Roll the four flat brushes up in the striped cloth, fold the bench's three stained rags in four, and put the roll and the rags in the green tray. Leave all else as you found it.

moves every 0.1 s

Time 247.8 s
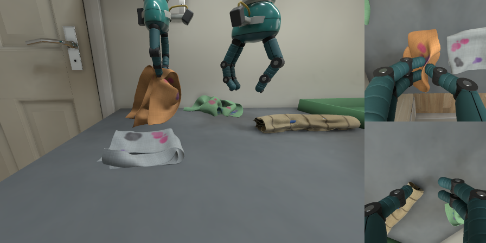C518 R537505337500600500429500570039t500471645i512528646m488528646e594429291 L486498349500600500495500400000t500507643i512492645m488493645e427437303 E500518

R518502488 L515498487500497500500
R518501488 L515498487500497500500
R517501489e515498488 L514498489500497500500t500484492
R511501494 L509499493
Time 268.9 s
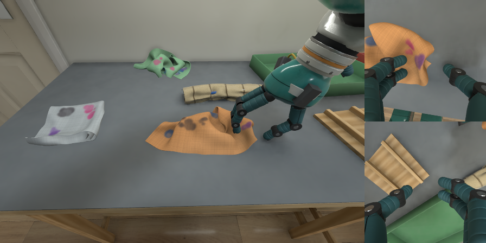C545 R585531316500600500413500549039t500471645i512528646m488528646e617435259 L538559304474596504595526482059t500538646i512462647m488462647e488479273 E500545

L503499499t500510500i500491500m500491500
L504499499t500504500i500497500m500497500
L504499499t500508500i500492500m500491500
L503499499501499501500t500506500i500494500m500494500
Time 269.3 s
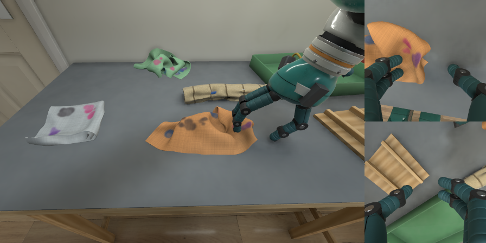C545 R585531316500600500413500549039t500471645i512528646m488528646e617435259 L540559304473596504595527483073t500546646i512456647m488456647e491479270 E500545

hold
L501500499500500500500t500502500
hold
L500501500
L499500500t500496500i500504500m500504500
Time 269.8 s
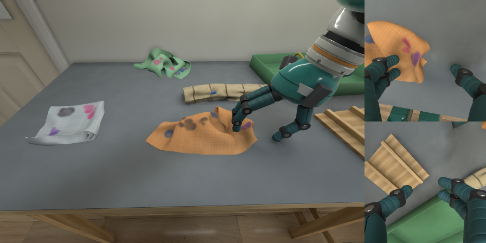C545 R585531316500600500413500549039t500471645i512528646m488528646e617435259 L540559304473596505595527484079t500548646i512452647m488453647e492479269 E500545

L496494501500502498500i500502500m500503500
L492487502499505497500t500489500i500508500m500508500
L489484503499506496500t500481498i500513499m500514499
L489484502498506495500t500501500i500502500m500501500
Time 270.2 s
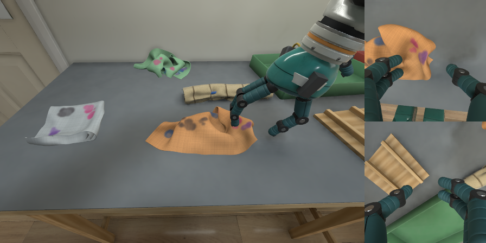C545 R585531316500600500413500549039t500471645i512528646m488528646e617435259 L537554304477597506595524478062t500539646i512459647m488460646e483474277 E500545

L490483501498506495500t500505500
L490484501499505496500
L490484502499505496500t500504500
R499500500t500497500i500503500m500503500 L490485502498507496500t500495500i500505500m500505500
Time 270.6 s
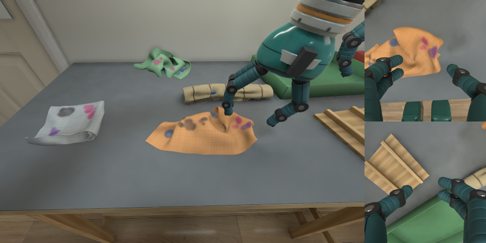C545 R585531316500600500413500549039t500471645i512528646m488528646e617435259 L533547305484599505594517470068t500543646i512458647m488458647e472468284 E500545

R495502499 L489491501498511498500t500495500i500505500m500505500
R490503497500499501500 L488498500499515499500t500495500m500505500
R488503497 L489500499499517500500t500495500i500505500m500505500
R488503497501499501500 L489500499499518500500t500495500i500505500m500505500
